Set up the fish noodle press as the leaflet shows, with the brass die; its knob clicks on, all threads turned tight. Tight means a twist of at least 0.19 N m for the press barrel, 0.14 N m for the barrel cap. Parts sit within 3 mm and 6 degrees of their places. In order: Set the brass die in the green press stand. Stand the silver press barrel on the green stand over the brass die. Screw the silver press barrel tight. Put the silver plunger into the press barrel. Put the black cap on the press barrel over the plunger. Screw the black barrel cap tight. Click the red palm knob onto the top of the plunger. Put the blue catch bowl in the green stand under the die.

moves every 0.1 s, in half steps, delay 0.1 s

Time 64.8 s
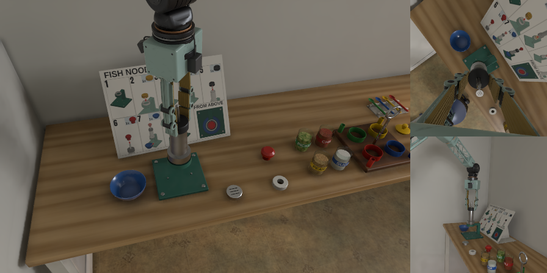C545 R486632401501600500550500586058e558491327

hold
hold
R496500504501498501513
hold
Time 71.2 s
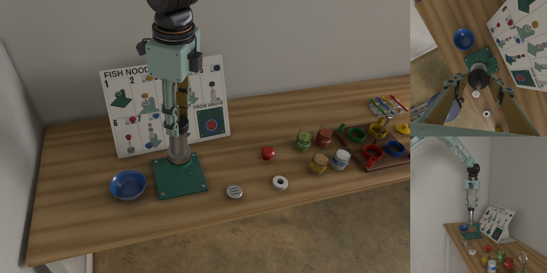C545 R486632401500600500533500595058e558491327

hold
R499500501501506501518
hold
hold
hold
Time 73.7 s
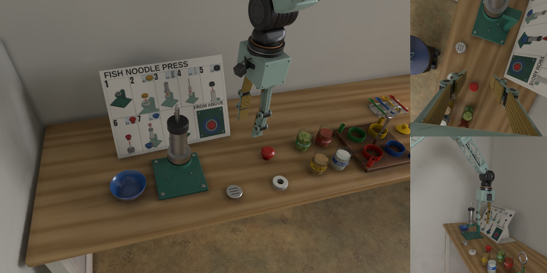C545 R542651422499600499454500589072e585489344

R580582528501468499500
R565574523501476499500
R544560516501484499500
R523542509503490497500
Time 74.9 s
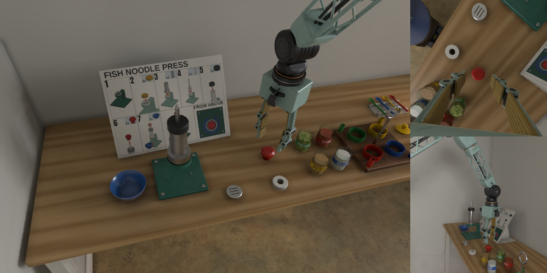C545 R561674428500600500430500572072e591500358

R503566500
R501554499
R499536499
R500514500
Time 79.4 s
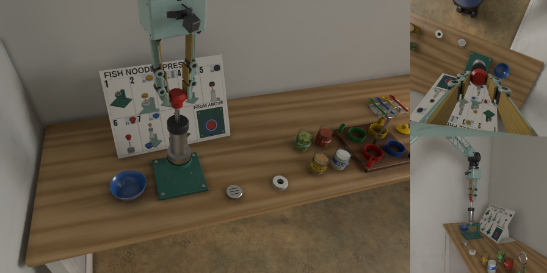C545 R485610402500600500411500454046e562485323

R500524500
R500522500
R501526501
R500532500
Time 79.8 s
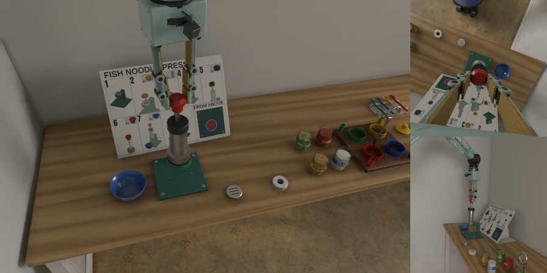C545 R485613402500600500411500454046e561486323

R500536500
hold
hold
R501526501
R501516501
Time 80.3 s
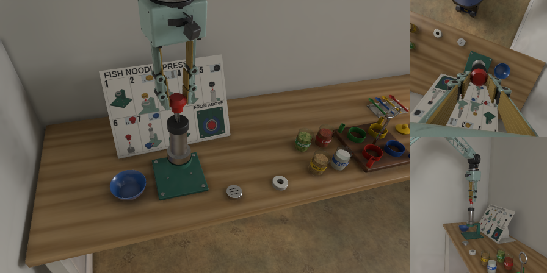C545 R485613402500600500411500454046e561486324

R500510500
R500504500500500500520
R500502500
hold
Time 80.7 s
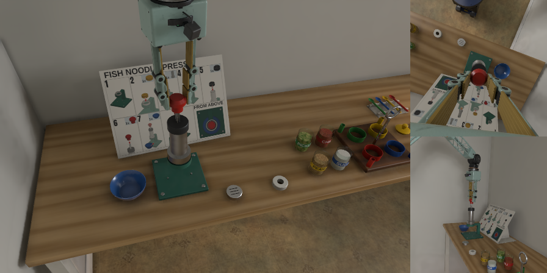C545 R485613402500600500411500455047e562485323

hold
hold
hold
R500498500500500500540
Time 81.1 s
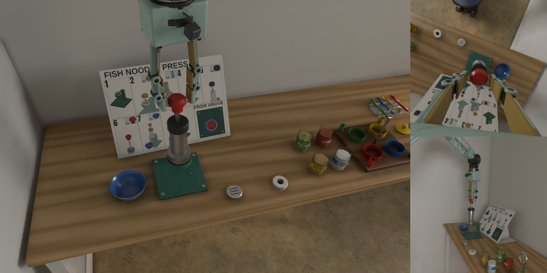C545 R485613402500600500411500455066e562485323

R500482500500500500540
R500462500501500501540
R494438497506496503540
R487430490511490506529
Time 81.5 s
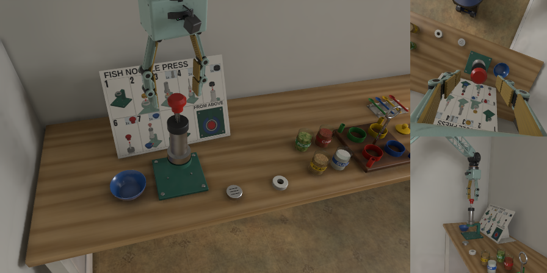C545 R485608402499600500411500454110e563484323

R465446473514474500500
R445478459516458493500
R424526448516442482500
R424558446517430475500
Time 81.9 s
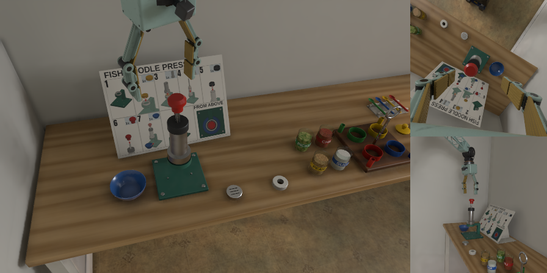C545 R477600396499600510423505436132e563479314

R428578450517424469500
R437580456516424468500
R442580461514426466500
R447582466514428466500
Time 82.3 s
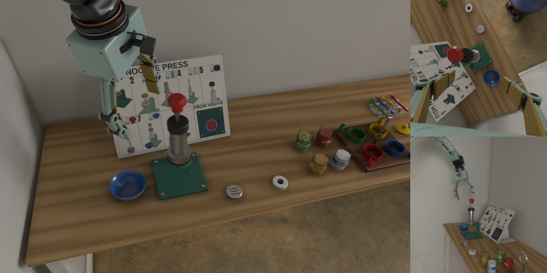C545 R463615387512597523470526408132e546487307

R452584468513426465500
R456586473510426465500
R458588474507428462500
R458592477509430460500
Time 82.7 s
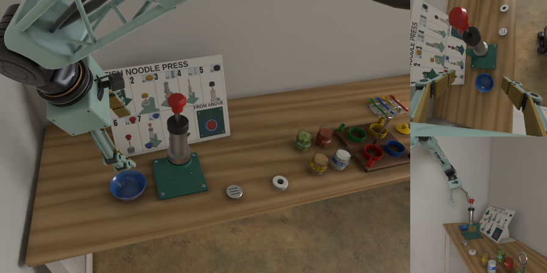C545 R454632381520590539527533410132e530498300

R461596480509430458500
R465604484509430458500
R468612490506434458500
R473618496503440458500
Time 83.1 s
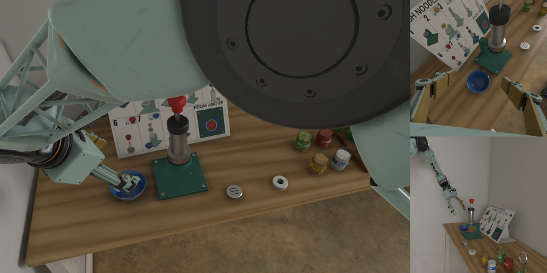C545 R446652377523581554575520437132e516512295

R483610506502452465500
R494592511500468475500
R500562511502482487500
R501540510
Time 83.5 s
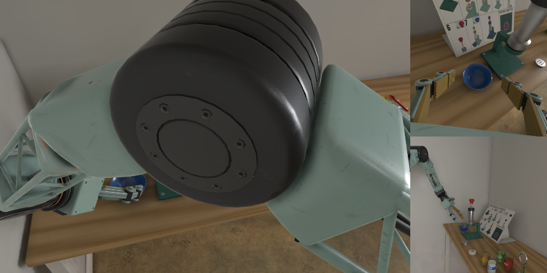C545 R443671377525575561592501461132e504530294

R503518506
hold
hold
hold
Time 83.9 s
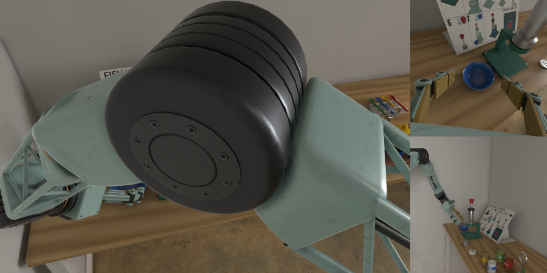C545 R443676379524574563593499464132e503533295

R507516513
R512532527
R517550540
R517552543
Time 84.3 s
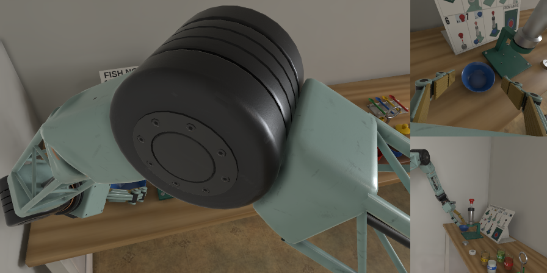C545 R444680382524574562593500464132e503535297

R514544537
R508528526
R504512510
hold
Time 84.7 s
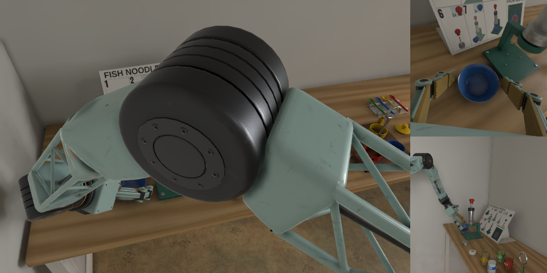C545 R447688389524574562593499464132e502541302

R501500501
R500498500500500500471
R500500500
hold
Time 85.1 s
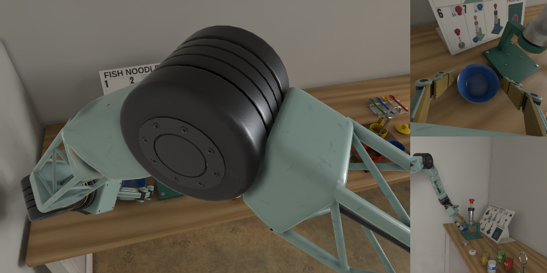C545 R447688389524574562593500464132e502541303

hold
hold
hold
hold
R500500500500500500495
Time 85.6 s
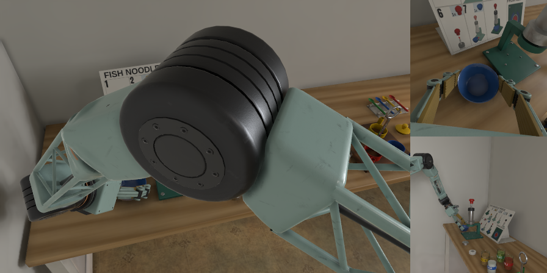C545 R447688389524574562593500464106e502542303

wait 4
R507484501
R520468500
R552462496
R583472496499502501500
R605484498
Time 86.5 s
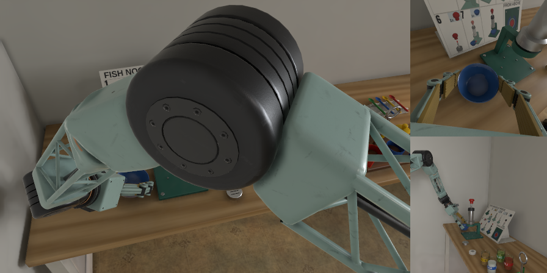C545 R451684389524574563594500465106e505535302

R609492502497504497500
R607498509
R600502522499506496500
R577504542
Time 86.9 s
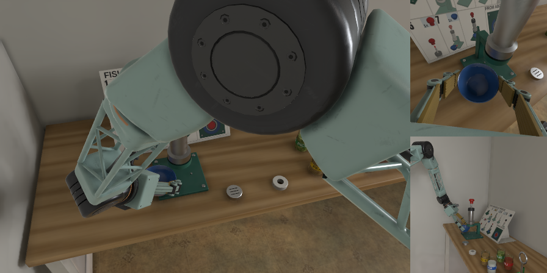C545 R473682389523574563594501465106e514522306

R552506558
R528506557
R515504538
R506500517
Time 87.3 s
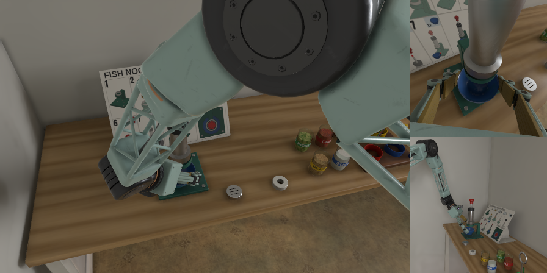C545 R485683398525575562593500463106e519521314

R503500506
hold
R500500500500500500500
hold
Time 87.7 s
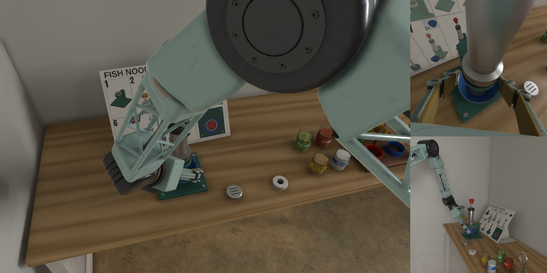C545 R486683401525574562593500463106e520521315

R500506500
R500510500
R500512500
R501510499
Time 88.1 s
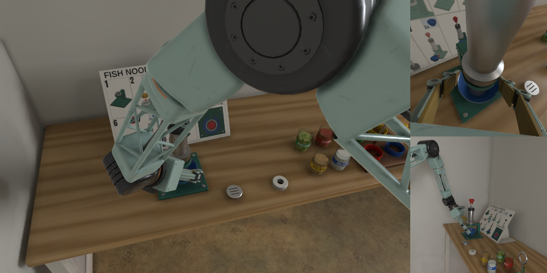C545 R486684401525575562593500462106e520522316

R501506499
hold
hold
R500502500500500500524
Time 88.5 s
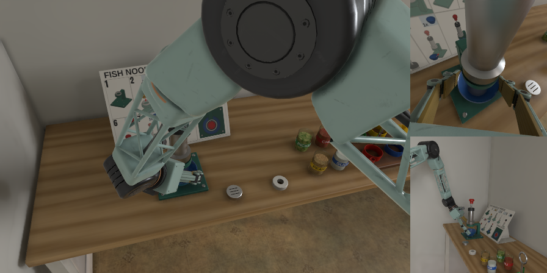C545 R486685401525574562593500463106e519523316

hold
hold
hold
hold
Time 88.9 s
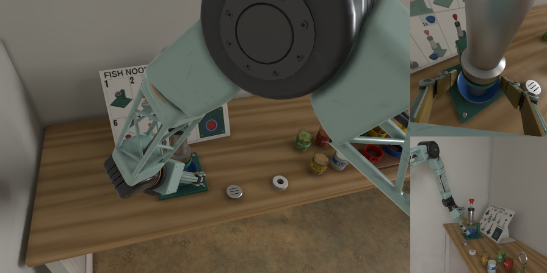C545 R486686401525574562593500463130e519523316

hold
R496496493
R490488479
R481476455
R472466432
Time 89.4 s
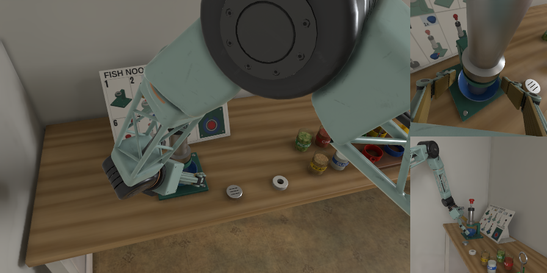C545 R485685400525574562593500463130e519522314

R464460415
R463456411
R465460416
R468462422
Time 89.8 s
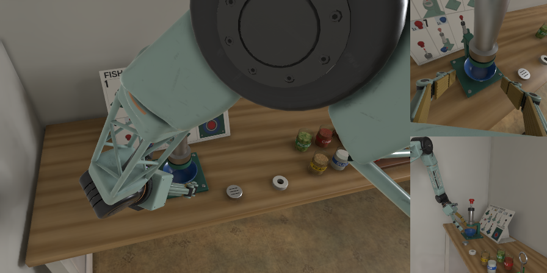C545 R480678386524574562593501463130e517516302

R475470438
R482480456
R489490477
hold
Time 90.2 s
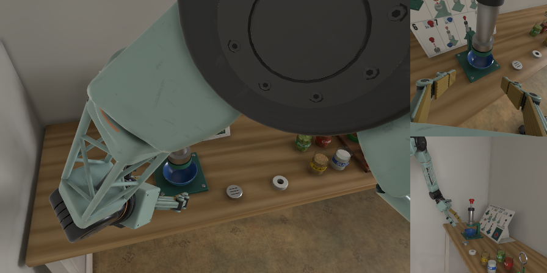C545 R474671371525574563593500463130e516511292

hold
hold
R500500500
hold
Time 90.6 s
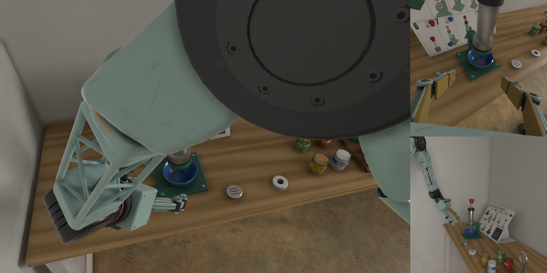C545 R473670370525574562593500463130e515511292

hold
hold
hold
hold
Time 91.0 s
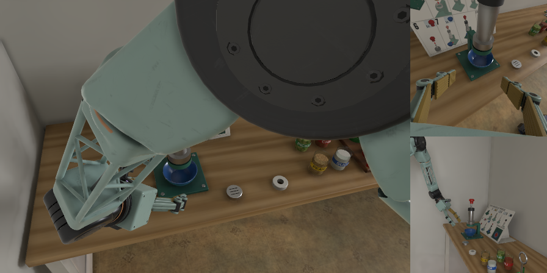C545 R473670370525574562593500463130e515511292

hold
hold
hold
hold
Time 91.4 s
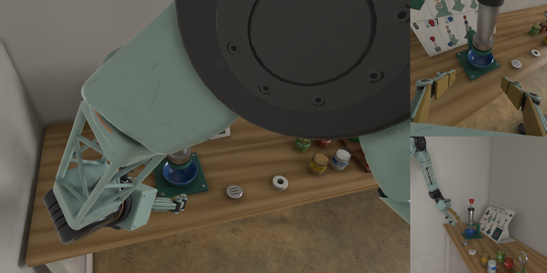C545 R473670370525574562593500463130e515511292

done
